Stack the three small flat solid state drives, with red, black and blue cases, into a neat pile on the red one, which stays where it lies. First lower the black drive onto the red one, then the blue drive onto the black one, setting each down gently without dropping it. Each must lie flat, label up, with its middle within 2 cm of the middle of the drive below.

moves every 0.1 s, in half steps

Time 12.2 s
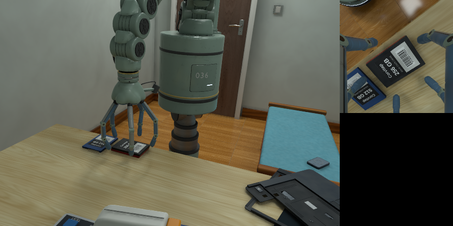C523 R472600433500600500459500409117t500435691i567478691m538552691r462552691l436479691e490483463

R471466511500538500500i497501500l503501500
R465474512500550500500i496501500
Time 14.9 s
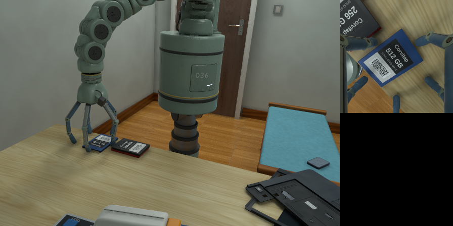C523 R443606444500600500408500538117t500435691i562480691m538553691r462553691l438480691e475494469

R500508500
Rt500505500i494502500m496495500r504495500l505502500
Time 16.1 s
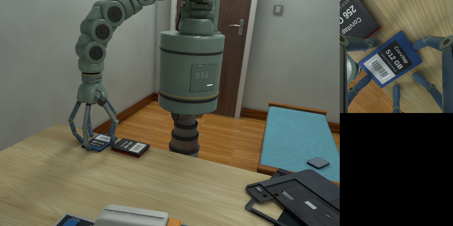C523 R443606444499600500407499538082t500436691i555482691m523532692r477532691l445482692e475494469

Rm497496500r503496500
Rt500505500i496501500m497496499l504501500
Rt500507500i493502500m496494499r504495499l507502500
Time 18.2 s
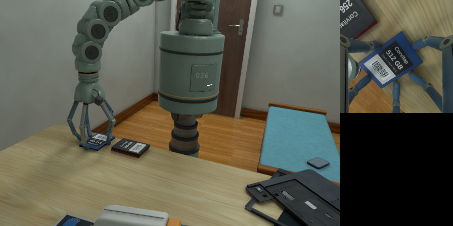C523 R440606445500600500407500538068t500441691i555482691m518525690r482525690l444482692e473494470

Rt500498500i502499500m502502500r498502500l498499500
Rt500498500i503499500m502503500r498503500l498499500
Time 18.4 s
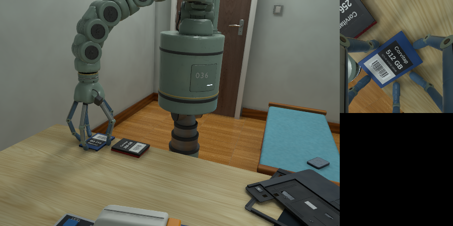C523 R440606445500600500407500538071t500440691i556482691m519526690r481526690l444482692e473494470

Rt500495500i506498500m505507500r495507500l495498500
Rt500493500i508497500m510514501r490514501l493498500
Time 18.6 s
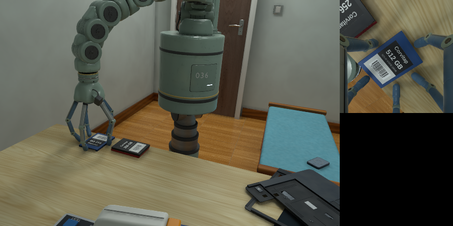C523 R440606445500600500407500538081t500436691i560480691m523531690r477531690l440481692e473494470

Rt500496500i505498500m512517501r488517501l496499500
Rt500501500m512516501r488516501l500500499
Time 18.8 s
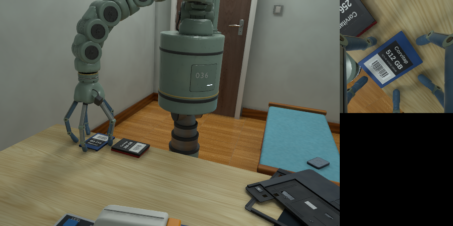C523 R440606445500600500407500538099t500433691i564479691m529541691r471540691l438480692e473494470

Rt500504500i499500500l503501499
Rt500504500i497501500r495506500l503501500
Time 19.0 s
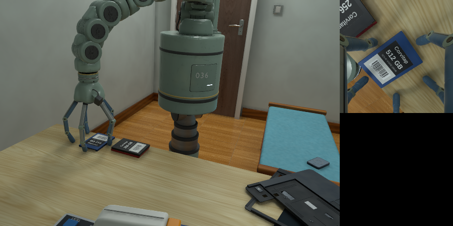C523 R440606445500600500407500538111t500436691i563479691m536550691r464549691l440480691e473494470

Ri496501500r497504500
R505500499i496501500
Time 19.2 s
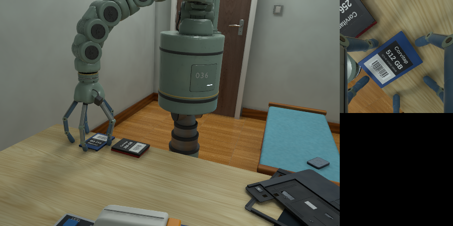C523 R440606445500600500407500538113t500438691i561480691m536550691r463552691l441481691e473494470

R512500495r500501500
R515500495r501499500
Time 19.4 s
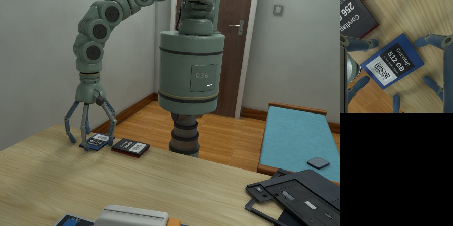C523 R442606445500600500407500538113t500438691i559481691m536550691r462552691l441481692e474494469

R513500494r501498500
R506504497
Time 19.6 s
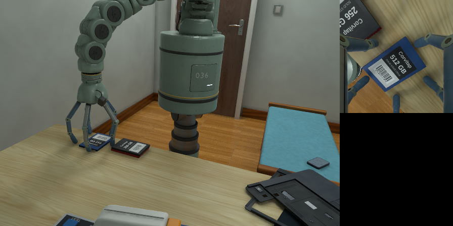C523 R443606444500600500407500538112t500438691i559481691m536550691r463551691l441481692e475494469

R501508498
R500508500
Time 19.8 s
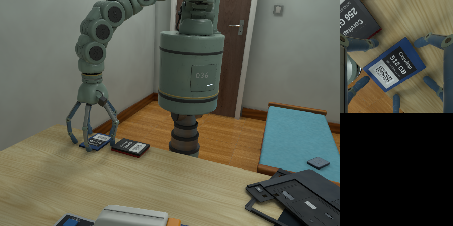C523 R443606444499600500407499538112t500438691i559481691m536550691r463551691l441481692e475494469

Rt500505500i494502500m497495500r504495500l505502500
Rt500511500i489504500m493491500r507490500l511503500
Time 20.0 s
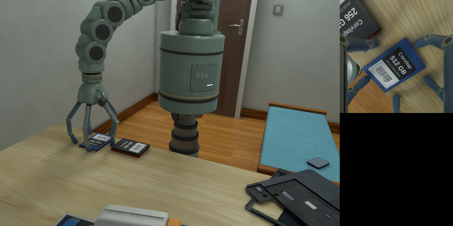C523 R443606444499600500407499538109t500439691i557482691m535548691r463550691l444482691e475494469

Rt500511500i488504500m493490500l511504500
Rt500511500i500500501m493490500r507490500l501500500
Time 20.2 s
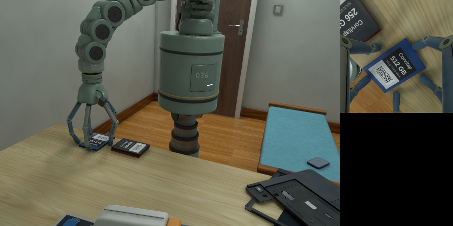C523 R443606444499600500407500538096t500446691i554482691m532544691r467545691l445482692e475494469

Rt500511501m493490501r507490501
R499508502501500498500t500511500m493490500r507490500
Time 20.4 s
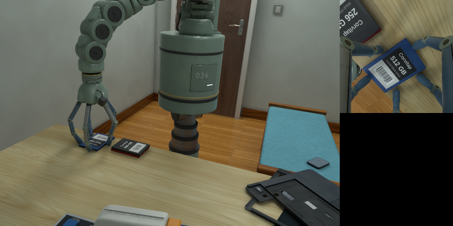C523 R443606444500600500407500538081t500453692i555482692m527537692r472539691l444482692e475494469

Rt500512500m493490500r507491500l501500500
R501510503t500501500r507490500
Rt500504499i494502500m497496499r502498500l507502500
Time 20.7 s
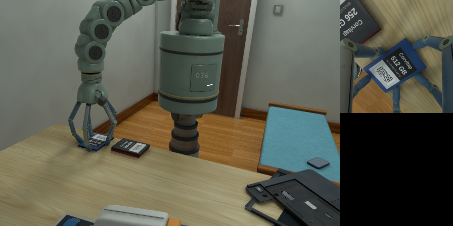C523 R443606444500600500407500538075t500456692i556482692m526535692r474535691l444482692e475494469

Rt500505499m497496499l508502500
Rl507502500
Rr501498499
hold
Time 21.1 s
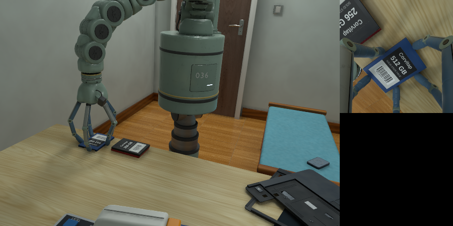C523 R443606444500600500407500538074t500455692i555482691m525535691r475535691l444482692e475494469

hold
R501500503
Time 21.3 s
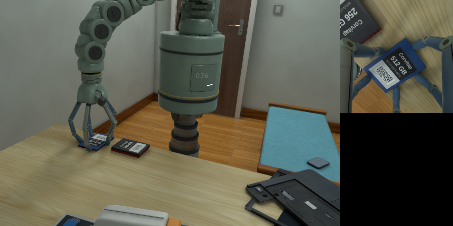C523 R443606444500600499407500538075t500455692i555482691m525535691r474535691l444482692e475494469

R502490501
R503470499500496500500
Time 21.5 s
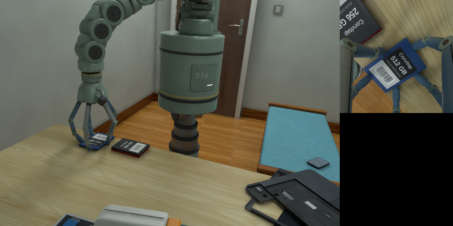C523 R443605444500600500407500538075t500456692i555482692m525535691r474535691l445482692e475493469

R503454499500488500500t500505499i494501499m498495499r502497500l505501499
R509452496502472501500
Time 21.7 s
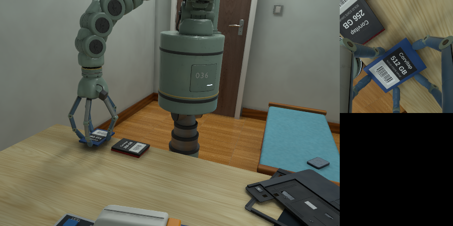C523 R444602444500600499407500536075t500456692i555482692m525535691r474535691l445482692e475489470

R517458491502454501500
R524464491501446498500i495501500m498496499l506501500
